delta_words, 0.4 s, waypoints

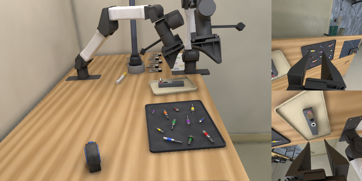R 132 361 1058, 42 91 -5, 8 2 100, 46. L 282 283 838, 1 91 -42, -22 -40 -89, 38. Camera 466, -4 41 91, 100 9 0

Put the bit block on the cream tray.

done
